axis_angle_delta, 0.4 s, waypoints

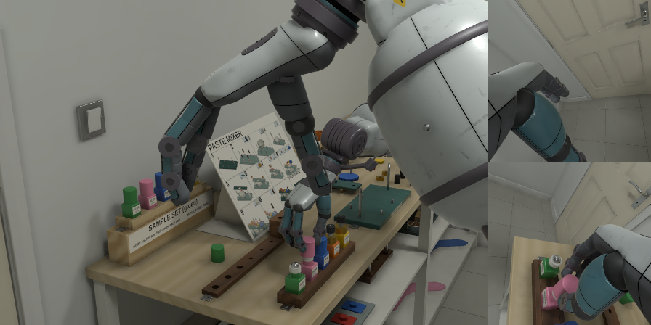R 591 -292 118, 0 2 -100, 86 51 1, 24, tips 22 35 153, 34 81 155, 8 80 154. L 699 398 517, 0 0 -100, -100 0 0, 119, tips 21 14 152, 30 -130 154, 6 -130 154. Base. Camera 681 991 733, 4 -95 -31, -100 -3 -3

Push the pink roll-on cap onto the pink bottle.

right position: 0.0 0.0 -0.4; gripper: 0.9; thumb: 0.5 3.0 -1.1; index: -0.3 -1.8 -0.6; middle: 0.0 -1.3 -0.6
left position: 0.0 0.0 0.0
base: 0.0 0.0 0.0
